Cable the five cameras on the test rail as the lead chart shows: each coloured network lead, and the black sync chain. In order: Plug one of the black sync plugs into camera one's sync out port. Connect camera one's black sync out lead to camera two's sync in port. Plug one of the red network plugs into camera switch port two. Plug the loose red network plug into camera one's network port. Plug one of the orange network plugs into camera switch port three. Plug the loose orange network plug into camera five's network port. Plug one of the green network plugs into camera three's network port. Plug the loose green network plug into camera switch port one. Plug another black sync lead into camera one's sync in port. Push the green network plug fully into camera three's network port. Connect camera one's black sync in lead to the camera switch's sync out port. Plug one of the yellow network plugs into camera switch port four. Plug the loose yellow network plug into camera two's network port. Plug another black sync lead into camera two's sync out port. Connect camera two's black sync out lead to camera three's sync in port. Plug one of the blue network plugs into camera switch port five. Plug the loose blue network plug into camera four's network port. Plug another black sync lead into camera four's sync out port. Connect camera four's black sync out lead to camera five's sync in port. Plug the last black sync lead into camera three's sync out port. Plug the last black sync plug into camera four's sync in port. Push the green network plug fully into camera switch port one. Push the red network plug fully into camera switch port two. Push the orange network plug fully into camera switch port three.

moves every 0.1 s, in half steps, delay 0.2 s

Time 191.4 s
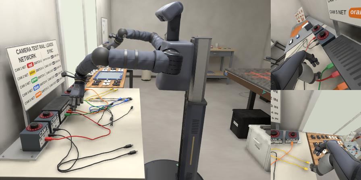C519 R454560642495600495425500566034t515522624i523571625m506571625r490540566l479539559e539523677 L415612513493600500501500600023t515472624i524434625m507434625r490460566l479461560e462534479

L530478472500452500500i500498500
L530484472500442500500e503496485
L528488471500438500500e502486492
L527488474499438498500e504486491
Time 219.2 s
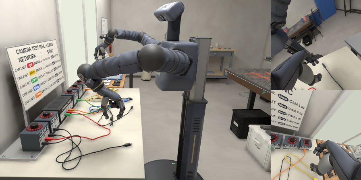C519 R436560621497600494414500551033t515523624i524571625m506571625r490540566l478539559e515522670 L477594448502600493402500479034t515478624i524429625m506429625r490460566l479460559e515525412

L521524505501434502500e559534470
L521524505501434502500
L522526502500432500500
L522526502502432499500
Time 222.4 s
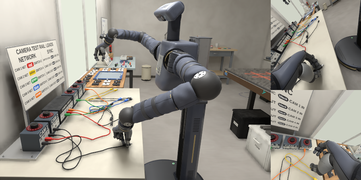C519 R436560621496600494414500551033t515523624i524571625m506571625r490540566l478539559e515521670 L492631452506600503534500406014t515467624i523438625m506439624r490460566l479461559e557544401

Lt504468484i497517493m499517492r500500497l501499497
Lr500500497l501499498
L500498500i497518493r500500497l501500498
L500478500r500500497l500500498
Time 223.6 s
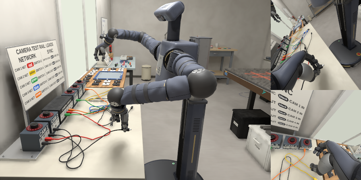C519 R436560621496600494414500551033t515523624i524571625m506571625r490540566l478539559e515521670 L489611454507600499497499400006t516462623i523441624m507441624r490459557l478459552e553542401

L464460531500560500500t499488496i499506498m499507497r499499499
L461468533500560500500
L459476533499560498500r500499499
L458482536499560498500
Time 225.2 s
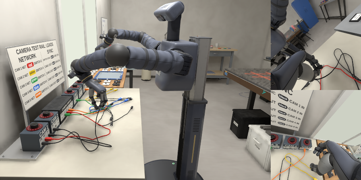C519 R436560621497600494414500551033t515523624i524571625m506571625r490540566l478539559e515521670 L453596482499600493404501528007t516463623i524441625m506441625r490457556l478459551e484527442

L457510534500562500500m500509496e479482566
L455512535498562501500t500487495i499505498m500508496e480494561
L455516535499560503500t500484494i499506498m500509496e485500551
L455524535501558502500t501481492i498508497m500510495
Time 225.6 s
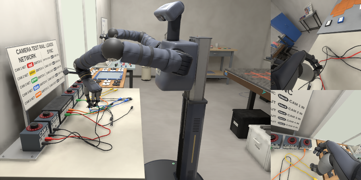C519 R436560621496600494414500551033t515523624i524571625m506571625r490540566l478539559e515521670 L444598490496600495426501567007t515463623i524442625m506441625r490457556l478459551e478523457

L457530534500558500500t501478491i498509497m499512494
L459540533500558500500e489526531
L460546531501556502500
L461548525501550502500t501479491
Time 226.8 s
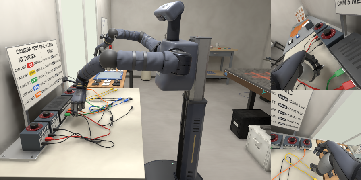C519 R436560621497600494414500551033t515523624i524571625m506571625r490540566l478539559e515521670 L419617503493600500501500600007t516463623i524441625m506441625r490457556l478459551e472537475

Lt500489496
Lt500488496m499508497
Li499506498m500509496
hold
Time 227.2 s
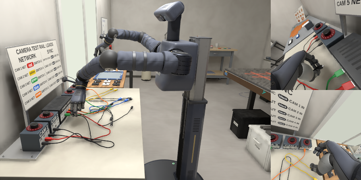C519 R436560621496600494414500551033t515523624i524571625m506571625r490540566l478539559e515522670 L419617503493600500501500600007t515463623i524441625m506441625r490457556l478459551e472537475

R503500501 L502500495500498500500i499505498m500508496 B500500497
R506500506500502500500 L503500489 B500500492
R510498515 L503500489500498500500 B500500487
R512498518500504500500 L503498489500498500500 B500500483
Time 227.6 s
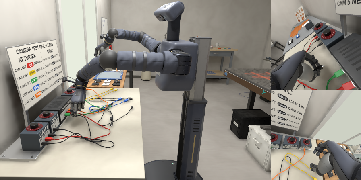C519 R437560622497600494415500552033t515523624i524571625m506571625r490540566l478539559e516522670 L419617503493600500501500600007t515463624i524441625m506441625r490457556l478459551e471537475

R512500518 L505498484500496500500 B500500481
R509500513500502500500 L507500476500494500500 B500500480
R506500506500502500500 L508500468500494500500 B500500481
R499500498 L507500467500494500500 B500500483
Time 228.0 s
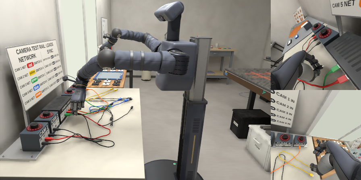C519 R443560632496600495419500558033t515523624i524571625m506571625r490540566l478539559e525524674 L418617507493600500504500600007t515463624i523441625m506442624r490457556l478459551e469536477

R496500493500500500500 L507500467500494500500 B500500487
R493500490500498500500 L507500471500494500500 B500500491
R488498486500496500500 L506500474
R487498484500496500500 L505500479499496498500t501487495
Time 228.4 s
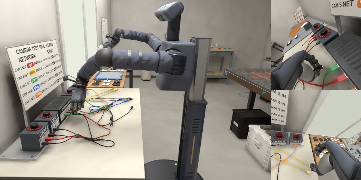C519 R448560638496600495422500562033t515523624i524571625m506571625r490540566l478539559e532524676 L418617507493600500504500600007t515463624i523441625m506442624r490457556l478459551e466535476

R490500485 L504500482
R492500489500498500500 L502500487500496500500
R497500495
Lt500486495m500509496
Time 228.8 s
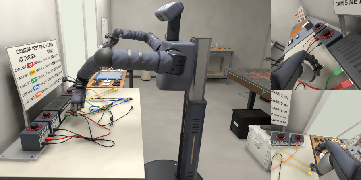C519 R446560635496600495420500561033t515523624i524571625m506571625r490540566l478539559e530522675 L419617504494600500502501600007t516463623i524441625m506442624r490457556l478459551e466535473

Lt500485495
hold
Lm499509496
hold
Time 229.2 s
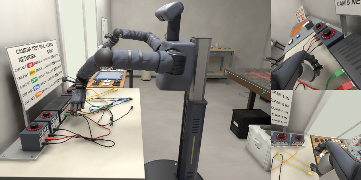C519 R445560635496600495420500560033t515523624i524571625m506571625r490540566l478539559e529522674 L419617503493600500500500600007t516463623i524441625m507441625r490457556l478459551e466535473

L498502501500498500500
L487512500494490501500t500487495m499508496
L474522503489480501500
L468524504492484502500
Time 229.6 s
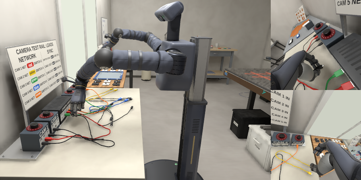C519 R445560635496600495420500560033t515523624i524571625m506571625r490540566l478539559e529522674 L418617503493600499499501600007t516463624i524441625m506441625r490457556l478459551e466535473

L465518503t500486495m500509496
L470510498t500487495m500508496
L478506498t500486495
L483502498
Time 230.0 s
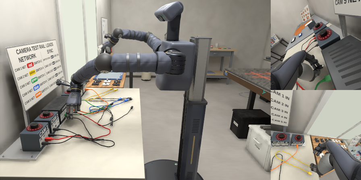C519 R445560635496600495420500560033t515523624i524571625m506571625r490540566l478539559e529522674 L411622504493600494490506599007t516463623i523441625m506442624r490457556l478459551e465542482

L485500501
L488500502
L491500500
hold
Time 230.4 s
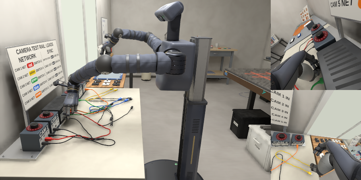C519 R445560635496600495420500560033t515523624i524571625m506571625r490540566l478539559e529522674 L407622504493600494490505599007t516463623i523441625m506441624r490457556l478459551e465544485

Lt501484494i499506498m500510495
Lt501482493i499507498m500511495
Lt502479491i499508497m500512494
Lt502476489i498510496m499514493
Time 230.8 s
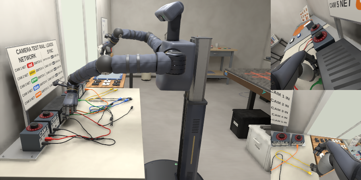C519 R445560635496600495420500560033t515523624i524571625m506571625r490540566l478539559e529522674 L407622504493600494490505599007t515463623i523441625m506441624r490457556l478459551e465545486

L493498499t504468483i497514494m499518490
L488498502t504467483i497515494m499519490
L486500503i498517493m501517492
L486500499t507467482
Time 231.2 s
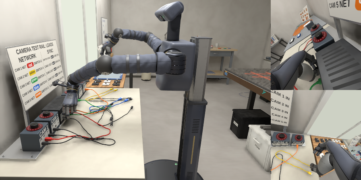C519 R445560635496600495420500560033t515523624i524571625m506571625r490540566l478539559e529522674 L406622504493600494490505599005t513462623i522441625m502442624r490457556l478459551e465545486

L484500500i498518492m504516492
L480500502t506467482m501519490
L477500503
L473498505
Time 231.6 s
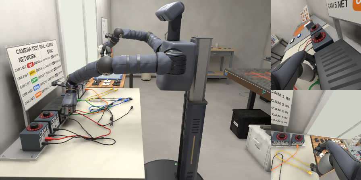C519 R446560634496600495420500560033t515523624i524571625m506571625r490540566l478539559e529522674 L406623504494600493490506599005t514460623i526441625m508440625r490457556l478459551e465546489

L472498506
L472500506
R493504504
R493504504 L482502505
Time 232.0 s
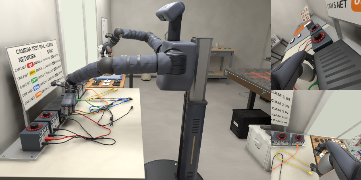C519 R446560634495600495420500560033t515523624i524571625m506571625r490540566l478539559e529522674 L404622504494600493489506599005t511460622i526442625m506438626r490457556l478459551e466548491

R496502500 L488500502
hold
hold
L498500501t509474488i496514494m498518491
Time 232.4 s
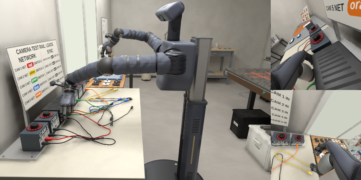C519 R446560635496600495420500560033t515523624i524571625m506571625r490540566l478539559e529522675 L403622504493600493489506599005t508459622i525442625m507438626r490457556l478459551e466548491

L509498500t503490496i498505498m499507497
L511494499t499500500i500499500m500499500
L511486499t499501500i501498500m501498500
R504498498 L511474499t499502500i501497500m501497500
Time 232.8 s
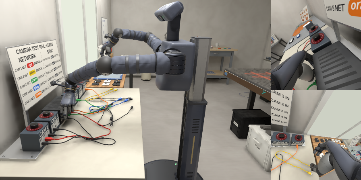C519 R445560635496600495420500560033t515523624i524571625m506571625r490540566l478539559e529522675 L403622504492599494490506599007t509461622i525440625m506438627r490457556l478459551e465545488

L510464497t500503500i500497500m500496500
L520454498t503514501i500489500m500491499r500502503l501502502
L535446497t505514501i499492500m500493499r500502506l500502505
R501500502 L556438486500510500500t505511501i499494500m500496499r500501505l500501504
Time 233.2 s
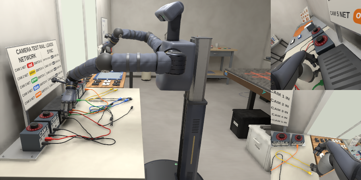C519 R445560635496600495420500560033t515523624i524571625m506571625r490540566l478539559e529522674 L406616503492599494490506599013t508464622i526437625m507434627r490457556l478459551e465542486

R503498501 L568434470502520499500t504505501r500500503l500501503
L560434452502532499500t502502501r500500502l500500502
L546438439501540497500i499499501r500500502
L536442435503544496500i499499500r500500502l501500502
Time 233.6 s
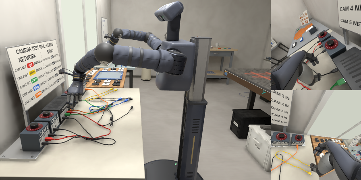C519 R445560635496600494420500560033t515523624i524571625m506571625r490540566l478539559e529522674 L418603499491599495501505600033t514477624i525430625m507428625r490459561l478461556e467529472

L530444438503546496500r500500502l501500502
L529444439502548499500t501500500r500500502
L527444440502548499500r500500502l500500502
L527444440501548497500
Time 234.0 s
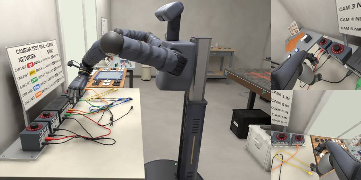C519 R445560635496600494420500560033t515523624i524571625m506571625r490540566l478539559e529522674 L425590486491600500534503594034t514477624i524429625m507428625r490459564l479461558e477516450

L526444438501548497500r500501501e588486410
L528442437501546497500
L529440436501544497500
L529440436501540497500
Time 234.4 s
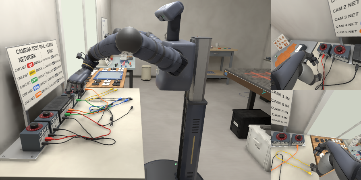C519 R445560635496600494420500560033t515523624i524571625m506571625r490540566l478539559e529522674 L431578473493600504565502576034t515477624i524429625m507428625r490460566l478461560e494512429

L528442437502534499500
L526446443500520500500
L524454453499508498500
L514472472
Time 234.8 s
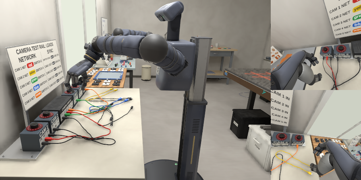C519 R445560635496600494420500560033t515523624i524571625m506571625r490540566l478539559e529522674 L437565460496600506583500556034t515477624i524429625m507428625r490460566l478461560e515517413

hold
hold
hold
B500500501
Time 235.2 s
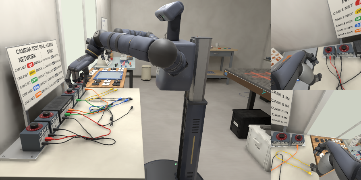C519 R445560635496600495420500560033t515523624i524571625m506571625r490540566l478539559e529522674 L440560455496600506584500554034t515477624i524429625m507428625r490460566l478461560e522520409

B500500511
B500500528
L501500497 B500500546
R499498494 L502502495 B500500556
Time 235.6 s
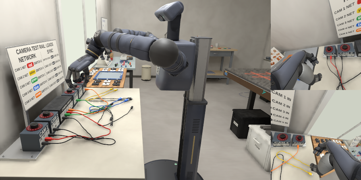C519 R443560632496600494419500558033t515523624i524571625m506571625r490540566l478539559e528522674 L442560452496600505583500556034t515477624i524429625m507428625r490460566l478461560e523520409

B500500560
B500500555
L501498502 B500500542
B500500523
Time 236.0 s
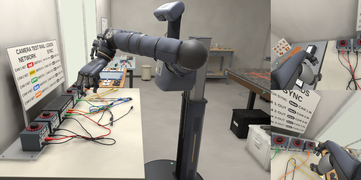C519 R430560610497600494410500544033t515523624i524571625m506571625r490540566l478539559e508522666 L458561432496600505572500569034t515477624i524429625m507428625r490460566l478461560e544520404

R500502504
R500502504 L497498504
hold
hold
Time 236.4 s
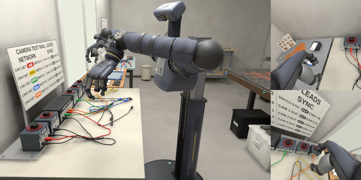C519 R426560602497600494408500539033t515523624i524571625m506571625r490540566l478539559e497522661 L465561426495600505568500573034t515477624i524429625m507428625r490460566l478461560e555520402

hold
R509516520500506500500
R517532541500514500500
R520540550500530500500
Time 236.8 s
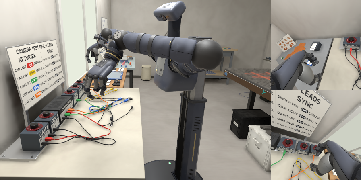C519 R426560602497600494408500539033t515523624i524571625m506571625r490540566l478539559e498522661 L465560426495600505568500573034t515477624i524429625m507428625r490460566l478461560e555520402

R520540550500548500500
R518540545500558500500
R516538542500560500500
R517534541502560499500
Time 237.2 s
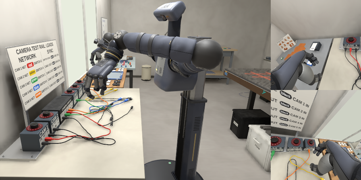C519 R430569613496600494422500563033t515523624i524571625m506571625r490540566l478539559e501527664 L465560427495600505568500573034t515477624i524429625m507428625r490460566l478461560e555520402

R517532541502562499500e483492489
R516532539500562500500e483492489
R515530537500562500500e483496489
R515530535502564499500
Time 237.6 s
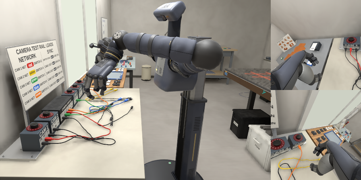C519 R434577622494600497458500591033t515523624i524571625m506571625r490540566l478539559e499527663 L465560426495600505568500573034t515477624i524429625m507428625r490460566l478461560e555520402

R513530536502564499500
R515530535500562500500
R515528535500562500500
R515528535500564500500
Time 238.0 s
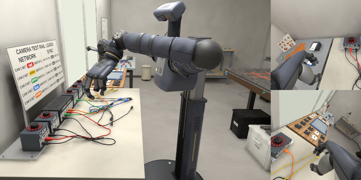C519 R437583630493600501504500600033t515523624i524571625m506571625r490540566l478539559e495527661 L465561426495600505568500573034t515477624i524429625m507428625r490460566l478461560e555520402

R514528534500564500500
R514528534500562500500e490504494
R512528535500562500500
R512528535500564500500
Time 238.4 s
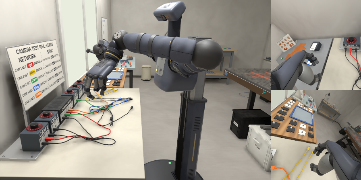C519 R440589638494600504549500587033t515523624i524571625m506571625r490540566l478539559e493529660 L465560426495600505568500573034t515477624i524429625m507428625r490460566l478461560e555520402

R515530535499564498500
R515528535500562500500
R515528535500562500500
R514530538500562500500
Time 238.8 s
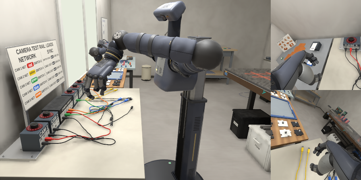C519 R443596645496600506584500555033t515523624i524571625m506571625r490540566l478539559e492531660 L465560426495600505568500573034t515477624i524429625m507428625r490460566l478461560e555520402

R515532540500562500500
R515532540500562500500
R516532542500560500500
R516536542501560502500e514512509
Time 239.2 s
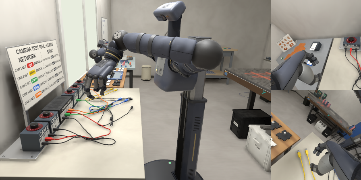C519 R446602653500600507599500511033t515523624i524571625m506571625r490540566l478539559e494535661 L465560426495600505568500573034t515477624i524429625m507428625r490460566l478461560e555520402

R517540541501558502500e514510509
R515542535500554500500e507514505
R512546526498546501500e501514502
R505552513498528501500
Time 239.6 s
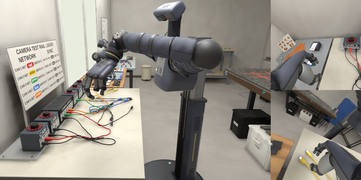C519 R449611662503600507594500467033t515523624i524571625m506571625r490540566l478539559e496538663 L465560426495600505568500573034t515477624i524429625m507428625r490460566l478461560e555520402

R500552504501514502500
R500542500
R500528500
R500514500
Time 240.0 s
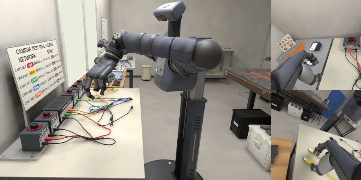C519 R450621665504600506586500449033t515523624i524571625m506571625r490540566l478539559e495541662 L465560426495600505568500573034t515477624i524429625m507428625r490460566l478461560e555520402

hold
hold
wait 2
R502512499t500505500i500496500m500496500
R503524501
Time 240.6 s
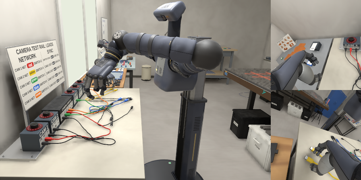C519 R450624665503600506586500450033t515523624i524571625m506571625r490540566l478539559e494542661 L465560426495600505568500573034t515477624i524429625m507428625r490460566l478461560e555520402

R501530502499500498500i500496500m500496500
R500528500t500503500i500496500m500497500
R499522498t501507498m500497499r500500499
R499512498t500501500m500498500r500500501
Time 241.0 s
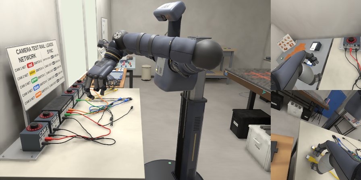C519 R451629665504600506586500450025t515528624i524567625m506567625r490540566l478539559e492544660 L465560426495600505568500573034t515477624i524429625m507428625r490460566l478461560e555520402

R500504500t501507498i499497499m500496499r500500499l501500499
Rt501513496i499493498m500493498r500500497l501500497
R501502502t502518494i499491497m500491497r500500497
Rt501509498i500495499m500495499r500500497
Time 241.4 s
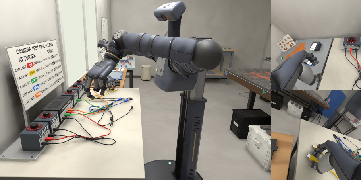C519 R451631665504600506586500450016t516533623i523564625m506563624r490540566l479539559e491545659 L465560426495600505568500573034t515477624i524429625m507428625r490460566l478461560e555520402

Rt500506499m500496499r500500497l501501497
Rt501517493i499490497m499491496
R500498500t503529485i498485494m499486493r500500497
R500478500t503530485r500500497l500500498
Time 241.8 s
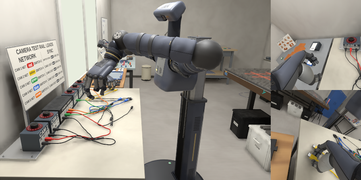C519 R451631665504600506586500450011t516536623i524562624m506561624r490540562l479540555e491545659 L465560426495600505568500573034t515477624i524429625m507428625r490460566l478461560e555520402

R500452500500498500500t504530485i497483494m499484493l500500498
R499424494500488500500r500501498
R497408481500476500500r500501498l500501499
R491410455500468500500t503529486l500501499
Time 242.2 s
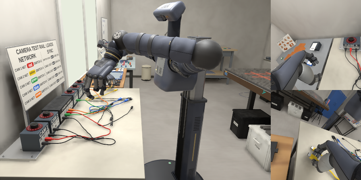C519 R451625665504600506587500451008t516537622i523561624m505560624r490540559l479540553e493543661 L464560426495600505568500573034t515477624i524429625m507428625r490460566l478461560e555520402

R487422430500464500500t503527487i498484494m501487493r499501499
R484434415500460500500t502526488i498485494m501487494r499501499l500501499
R483446409500458500500t502524489i498486494m501488494
R482460403499456498500t502523490i498487495r500501499
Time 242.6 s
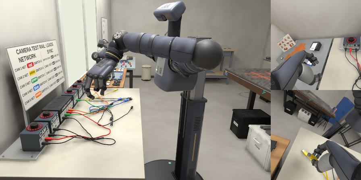C519 R449606654501600507596500474008t516537622i523561625m505560624r490541557l479541552e496538663 L465560426495600505568500573034t515477624i524429625m507428625r490460566l478461560e555520402

R481470401499456498500m499489494r500502499
R481478401500456500500t502522491i498488496m499489495e449480460
R482486403500454500500e448476453
R482490403499452498500
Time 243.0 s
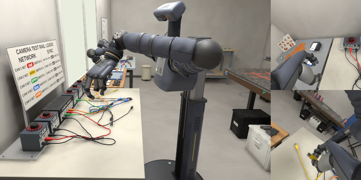C519 R444598630499600507599500511009t516537623i523561625m506560624r490543556l478542551e486533656 L465560426495600505568500573034t515477624i524429625m507428625r490460566l478461560e555520402

R482492403499452498500
R482496403498454501500
R482498403498454501500t501521491m499490495e451470431
R482500403498452501500e451468422
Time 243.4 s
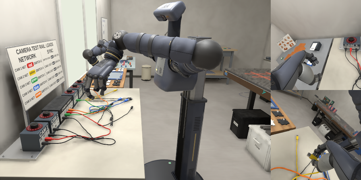C519 R440596609497600506589500545009t516537623i523561625m507560624r490543556l478542551e475529643 L465561426495600505568500573034t515477624i524429625m507428625r490460566l478461560e555520402

R482500403500452500500e455482420
R482502403500454500500e459492420
R482504403498454501500e464484413
R482508403498454501500e470478407
